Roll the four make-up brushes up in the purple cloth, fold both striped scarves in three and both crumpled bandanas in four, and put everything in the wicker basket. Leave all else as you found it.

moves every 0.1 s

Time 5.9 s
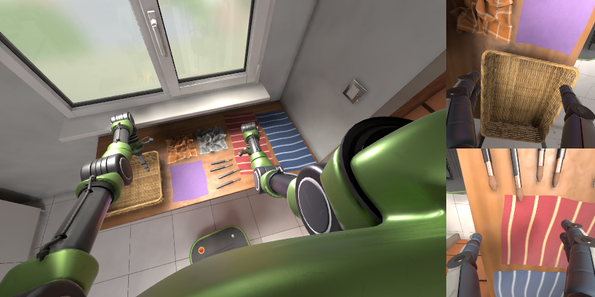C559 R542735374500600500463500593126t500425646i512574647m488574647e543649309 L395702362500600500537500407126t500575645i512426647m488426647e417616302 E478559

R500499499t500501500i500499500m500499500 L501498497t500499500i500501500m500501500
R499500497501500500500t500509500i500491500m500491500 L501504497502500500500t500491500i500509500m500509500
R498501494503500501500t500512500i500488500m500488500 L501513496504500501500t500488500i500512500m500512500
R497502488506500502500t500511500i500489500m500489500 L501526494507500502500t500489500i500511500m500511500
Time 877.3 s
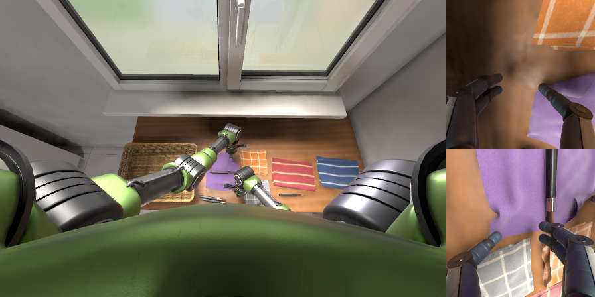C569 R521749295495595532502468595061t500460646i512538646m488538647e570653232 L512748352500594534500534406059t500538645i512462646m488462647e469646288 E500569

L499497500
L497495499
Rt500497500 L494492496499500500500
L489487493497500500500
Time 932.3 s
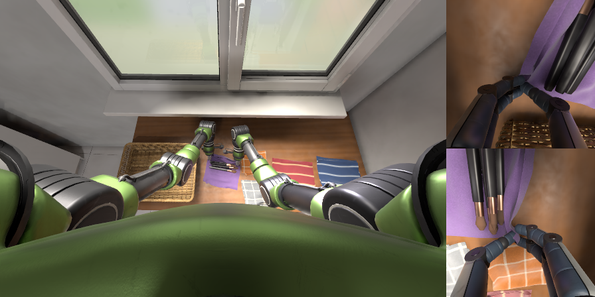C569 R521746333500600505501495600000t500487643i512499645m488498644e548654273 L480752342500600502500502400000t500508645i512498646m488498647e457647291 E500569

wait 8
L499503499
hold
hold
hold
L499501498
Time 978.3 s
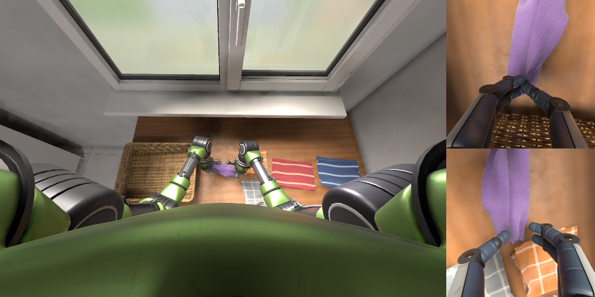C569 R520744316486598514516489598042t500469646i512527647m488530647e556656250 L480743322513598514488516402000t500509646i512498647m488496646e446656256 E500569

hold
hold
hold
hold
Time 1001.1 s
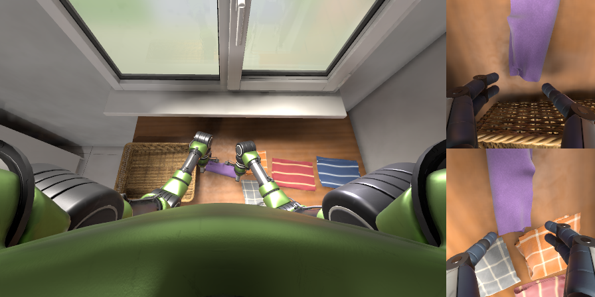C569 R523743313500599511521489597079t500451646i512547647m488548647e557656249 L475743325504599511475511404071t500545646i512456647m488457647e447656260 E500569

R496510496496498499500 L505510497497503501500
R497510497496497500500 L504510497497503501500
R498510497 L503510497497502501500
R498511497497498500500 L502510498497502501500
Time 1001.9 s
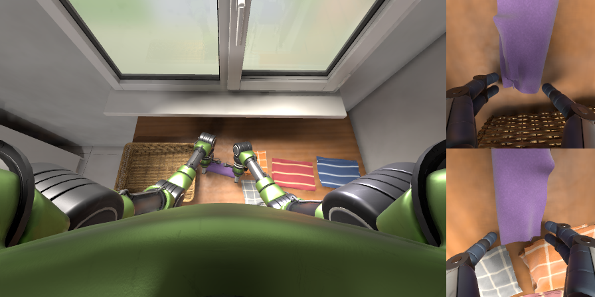C569 R521750312500600504517496599079t500451646i512547647m488548647e554656255 L477750324502600504471504404072t500545646i512456647m488456647e451655268 E500569

R499508499498499500500 L501508499498501500500
R499506499 L500506499
hold
R500501499
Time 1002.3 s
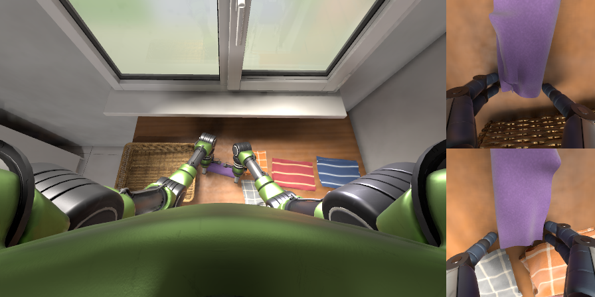C569 R521752312500600502516498599079t500451646i512547647m488548647e553656257 L477752324502600502470503405072t500545646i512456647m488456647e452655270 E500569

hold
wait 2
Rt500504500i500496500m500497500 Lt500496500i500504500m500504500
Rt500512500i500488500m500489500 Lt500488500i500512500m500512500
Ri500488500 Li500512500m500512500
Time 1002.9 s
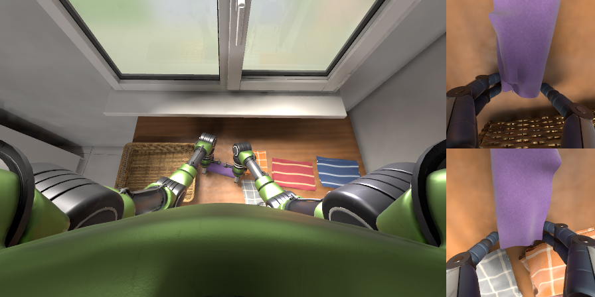C569 R521752312500600502516498599066t500458646i512541647m488542647e553656257 L477752324502600502470502405059t500538646i512463647m488463647e452655270 E500569

Rt500512500i500488500m500489500 Lt500488500i500512500m500512500
Rt500512500i500488500m500488500 Lt500488500i500512500m500512500
Rt500512500i500488500m500488500 Lt500496499i500503499m500502499
Rt500502499i500498499m500498499 Lt500493498i500505499m500505499
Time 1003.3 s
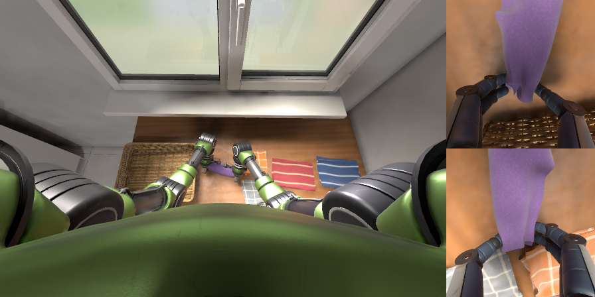C569 R521752312500600502516498599042t500471646i512529647m488530647e553656257 L477752324502600502470502405038t500528646i512473647m488473647e452655270 E500569

Rt500506499i500495499m500495499 Lt500490497i500508498m500507498
Rt500508498i500493498m500494498
Rt500507499i500494499m500495499
Lt500497500m500503500
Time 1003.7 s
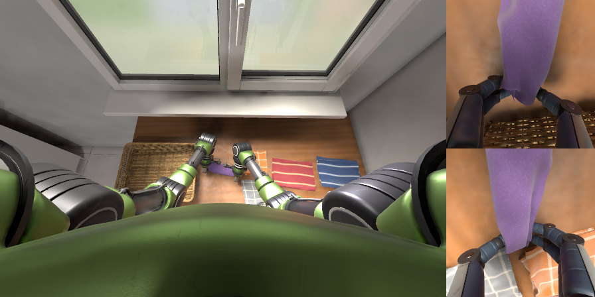C569 R521752312500600502516498599030t500477644i512524646m488524646e553656257 L477752324502600502470503405023t500519643i512479645m488480645e452655270 E500569

Ri500498500m500499500 Lt500498500i500503500m500503500
Rt500501500i500498500 Li500503500
Ri500498500 Lm500501501
Ri500498500m500499500 Lt500501501i500501501
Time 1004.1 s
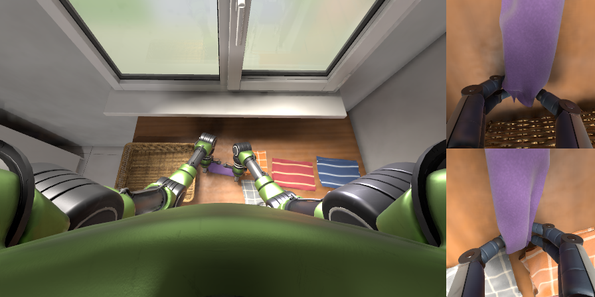C569 R521752312500600502516498599029t500478644i512523646m488524645e553656257 L477752324502600502470503405019t500518643i512481645m488482645e452655270 E500569

Li500499501m500499501
hold
Lt500501501
hold
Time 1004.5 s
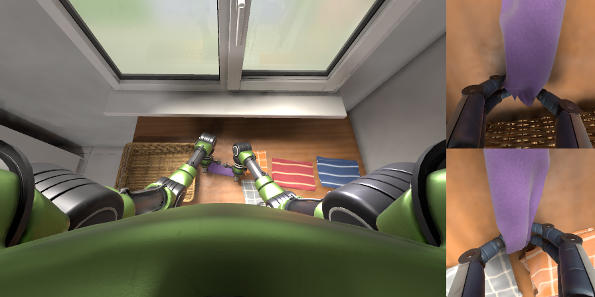C569 R521752312500600502516498599028t500478644i512523646m488523645e553656257 L477752324502600502470503405022t500520645i512481646m488481646e452655270 E500569

hold
hold
hold
hold
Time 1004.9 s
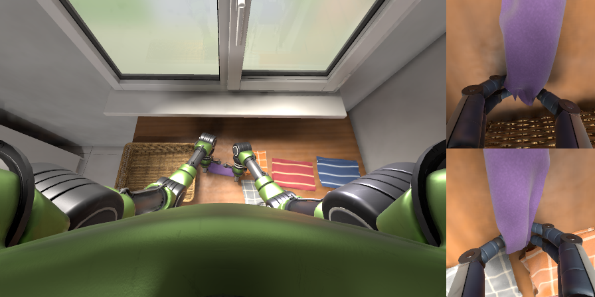C569 R521752312500600502516498599028t500478644i512523646m488523645e553656257 L477752324502600502470503405022t500520645i512480646m488481646e452655270 E500569

hold
Lt500501500
hold
hold
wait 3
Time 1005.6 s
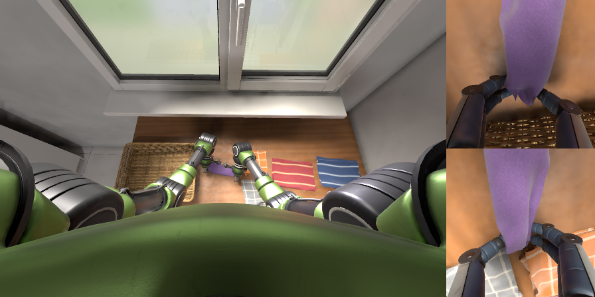C569 R521752312500600502516498599028t500478644i512523646m488523646e553656257 L477752324502600502470503405023t500521645i512480646m488481646e452655270 E500569

hold
hold
Rm500500501
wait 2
Rt500501500i500498500m500499500 Lt500497500i500501500m500501500
Rt500502500 Lt500494498i500504499m500503499
Rm500498500 Lt500492498i500506499m500505499
Ri500497500 Lt500493498m500505499
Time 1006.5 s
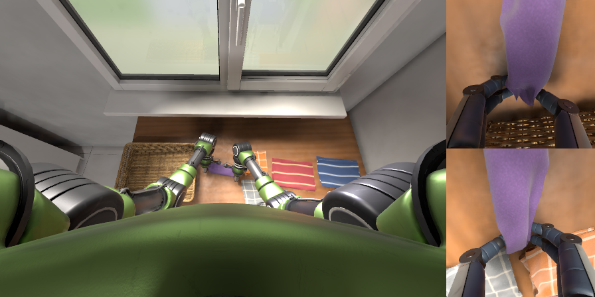C569 R521752312500600502516498599027t500479645i512523646m488523646e553656257 L477752324502600502470503405016t500516644i512483646m488483645e452655270 E500569

Rt500502500 Li500505499m500504499
Rm500498500 Lt500496499i500504499m500504499
Rt500502500 Li500504499
Rt500503499i500497499 Lm500503500
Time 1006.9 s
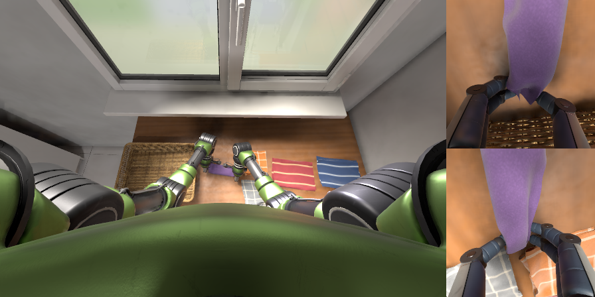C569 R521752312500600502516498599025t500479645i512522647m488521646e553656257 L477752324502600502470503405007t500511643i512487645m488488644e452655270 E500569

Ri500496499 Lt500498500i500503500
Rm500499499 Lt500498500m500502500
Rt500502500 Lt500498500i500502500m500502500
Rm500499500 Lt500498500i500503500m500502500
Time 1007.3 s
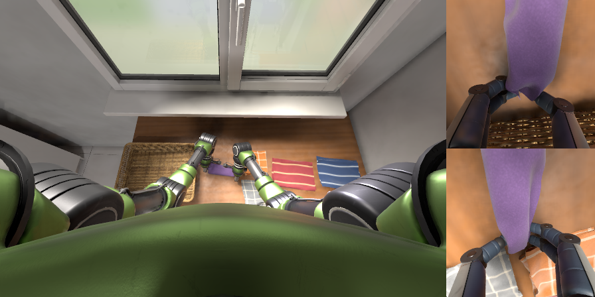C569 R521752312500600502516498599022t500481644i512521646m488519646e553656257 L477752324502600502470503405002t500509643i512490645m488490644e452655270 E500569

Lt500498500i500503499m500502500
Lt500498500m500502500
Rt500502500 Lt500497499i500503499m500502500
Rm500499500 Lm500502500
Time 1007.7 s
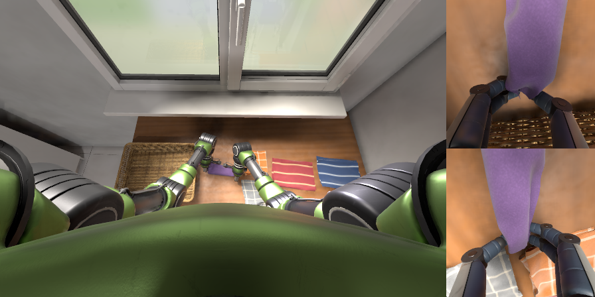C569 R521752312500600502516498599022t500481645i512521646m488519646e553656257 L477752324502600502470503405000t500507643i512491645m488492644e452655270 E500569

Ri500496500
Li500503500m500502500
Rt500502500m500499500 Lt500498500
Rt500503499i500496499 Li500503499
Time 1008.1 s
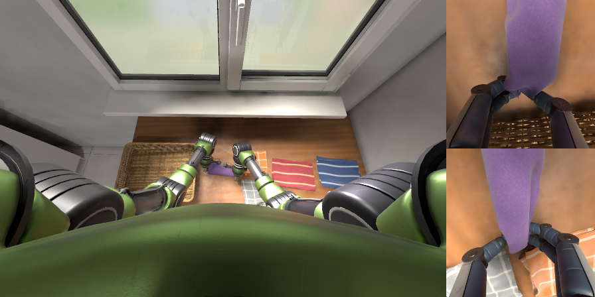C569 R521752312500600502516498599021t500481645i512520647m488518646e553656257 L477752324502600502470503405000t500507643i512492645m488494645e452655270 E500569

Rm500499500 Lt500497499m500502499
Rm500499500 Li500504499
Ri500496499 Lt500497499
hold
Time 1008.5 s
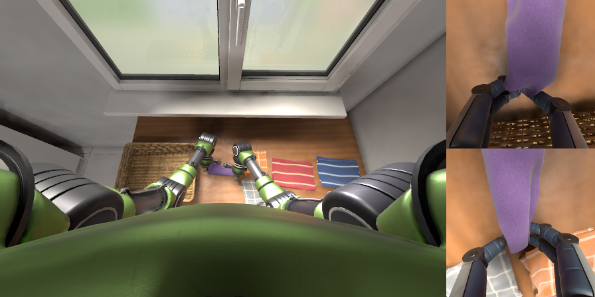C569 R521752312500600502516498599019t500483644i512520647m488518646e553656257 L477752324502600502470503405000t500506643i512492645m488494645e452655270 E500569

hold
Lt500496499m500503499
hold
Lt500493497i500507497m500506498
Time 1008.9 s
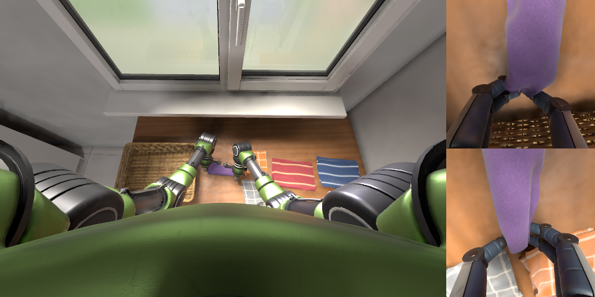C569 R521752312500600502516498599019t500483644i512520647m488517646e553656257 L477752324502600502470503405000t500506643i512492646m488494645e452655270 E500569

Lt500488494i500511495m500510496
Lt500492496i500508496m500507497
Lt500495498i500506498m500504499
L500500499500500501500m500503499
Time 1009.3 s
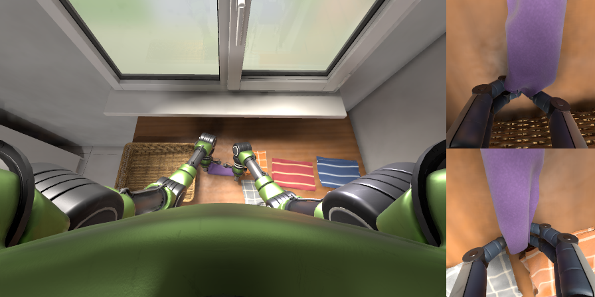C569 R521752312500600502516498599018t500483644i512519647m488517646e553656257 L477752324502600502470503405000t500505643i512493646m488495645e452655270 E500569

hold
hold
hold
hold
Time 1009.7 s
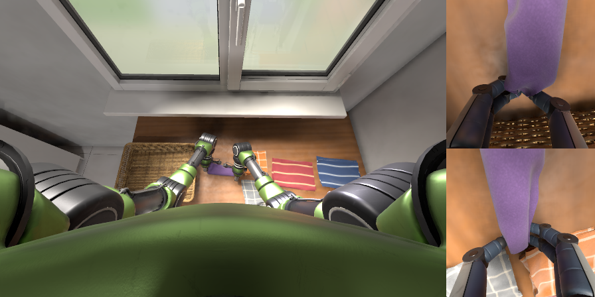C569 R521752312500600502516498599018t500483644i512519647m488517646e553656257 L477752324501600502470502405000t500506643i512492646m488495645e452654270 E500569

R500499499 L500499499
R500498499 L500498499
R500497499 L500497499
R500496499501500500500i500497499 L500495499501500500500
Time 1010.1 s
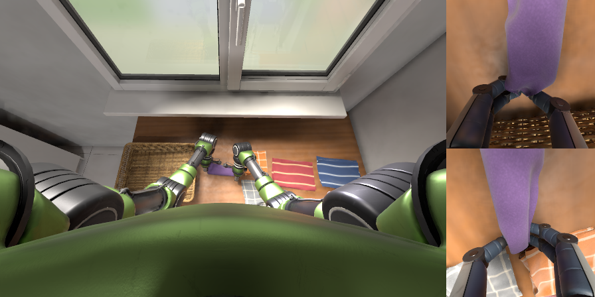C569 R521752311500600502516498599017t500483644i512518646m488517646e553656257 L477752324501600502470502405000t500506643i512493646m488495645e452655270 E500569

R500495500m500499500 L500494499
R500494499 L500494499501500500500
R500494499501500500500t500501500i500498500 L500494500
R499494499t500502500 L500494499501500500500t500494498
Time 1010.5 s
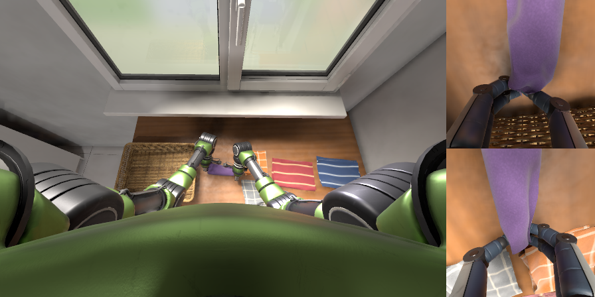C569 R521750312500600503516497599015t500484644i512516646m488517646e554656256 L477750324501600503470503405000t500505643i512493646m488495645e451655268 E500569

R499494499501500500500m500499500 L500494499i500506497m500504498
R500495499t500502500i500498500 L500494499501500500500t500494497i500507497m500505498
R500495499501500500500t500502500m500498500 L499496499501500500500t500493497m500506498
Rt500502500i500498500 L499497499i500508497
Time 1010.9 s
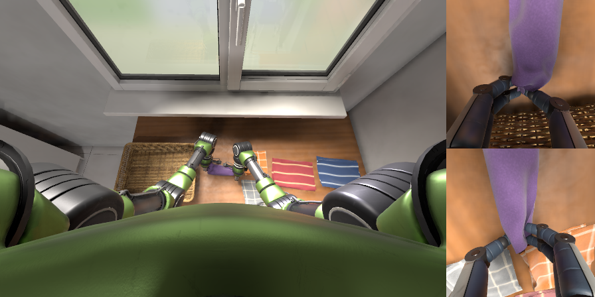C569 R521748312500600504516496599012t500486644i512514646m488516646e554656255 L477748324501600504470504405000t500505643i512493646m488495645e451655267 E500569

Rt500502499i500498499m500498499 L500498499t500492497
Rt500502499i500497499m500498499 Lt500492496m500506497
Rt500502499m500498499 Lt500491496i500509496m500507497
Rt500502500m500498500
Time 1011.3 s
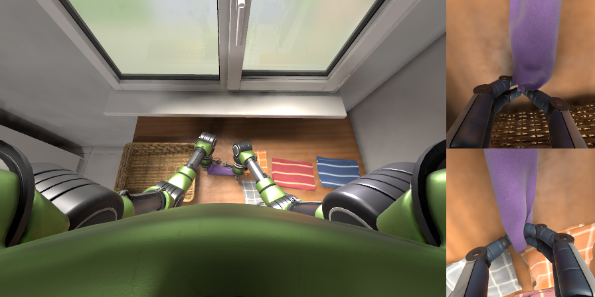C569 R521748312500600504516496599008t500488643i512513645m488514645e554656254 L477748324501600504470504405000t500505643i512493646m488495645e451655266 E500569

R500499499 Li500510496m500508497
Lt500490495
Rt500502500i500498500m500499500 Li500510495m500508496
Ri500497500m500498500 Lt500489494i500511495m500508496
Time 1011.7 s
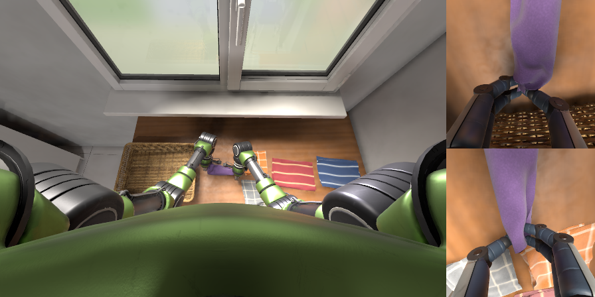C569 R521748312500600504516496599006t500489644i512512645m488512645e554656254 L477748324501600504470504405000t500505644i512494646m488496645e451655266 E500569

Rt500502499 Lm500509496
Rt500503499i500496499m500498500 Lt500488494
Li500512495
hold
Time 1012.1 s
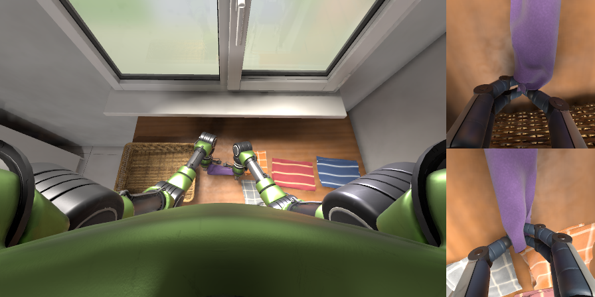C569 R521748312500600504516496599003t500491643i512511646m488510645e554656254 L477748324501600504470504405000t500505643i512494646m488496645e451655266 E500569

Rt500501500i500498499 Lt500487493i500512494m500510495
Rm500501500
Li500513494
Rt500501500i500498500m500500501 Lt500486493
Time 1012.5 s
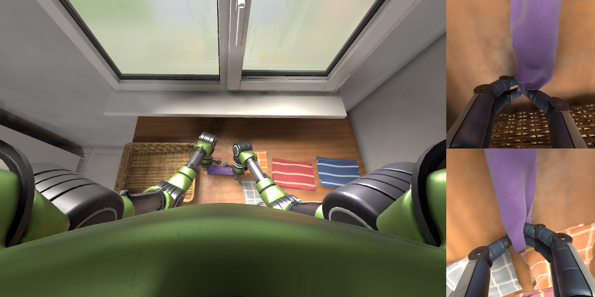C569 R521748312500600504516496599004t500490644i512511646m488511645e554656254 L477748324501600504470504405000t500504643i512494646m488496645e451655267 E500569

Rm500499500 Lm500511495
Lt500485492
Li500514493m500511494
Ri500497499 Lm500512494
Rt500502500 Lt500484491
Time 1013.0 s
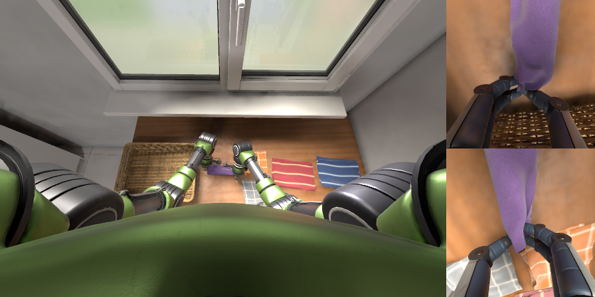C569 R521748312500600504516496599004t500490644i512511646m488511646e554656254 L477748324501600504470504405000t500504643i512494646m488496645e451655266 E500569

Rm500499500 Li500515493
hold
Rt500502499i500497499m500498500
Rt500503499i500496499
hold
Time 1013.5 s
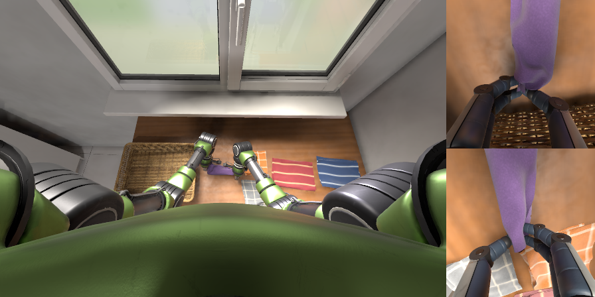C569 R521748312500600504516496599003t500491644i512511646m488510646e554656254 L477748324501600504470504405000t500504643i512494646m488496645e451655267 E500569

Rm500498499
Rt500503499
Ri500496499
Rm500498499
Ri500495498
Rt500504498
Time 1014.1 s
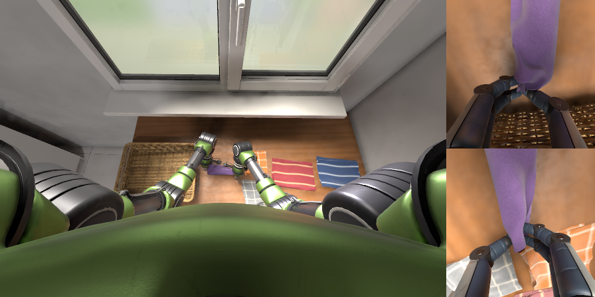C569 R521748312500600504516496599002t500491645i512510647m488509646e554656254 L477748324501600504470504405000t500504643i512494646m488496645e451655267 E500569

hold
hold
Rt500503499
Rm500497499
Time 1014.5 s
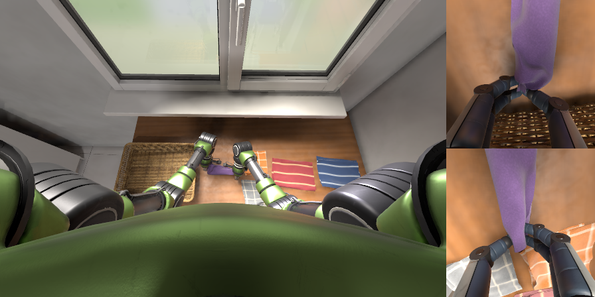C569 R521748312500600504516496599001t500491644i512510646m488510646e554656254 L477748324501600504470504405000t500504643i512494646m488496645e451655267 E500569

Rt500504499
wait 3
Ri500495498
Rm500496499
Rt500505498
hold
